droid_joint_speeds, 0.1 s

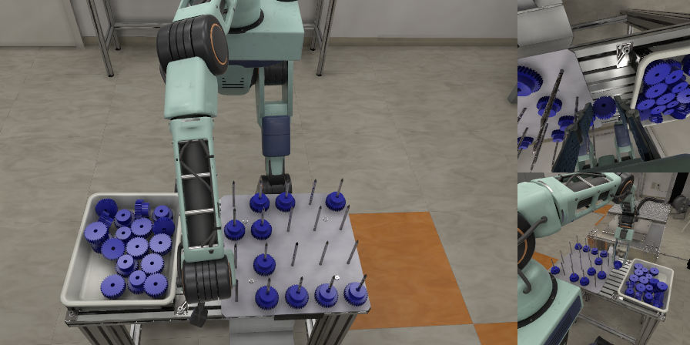R joints 12 86 20 47 -25 84 1, 523 -59 59, -55 -5 -84, 9 -100 0, 49. Torso joints 346. Base. Camera 958 -6 871, -64 6 -76, 5 100 4

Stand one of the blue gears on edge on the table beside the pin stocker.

[-0.02, 0.06, -0.01, -0.08, 0.01, 0.02, -0.01, 0.71, -0.001, 0.000, 0.000, 0.00]
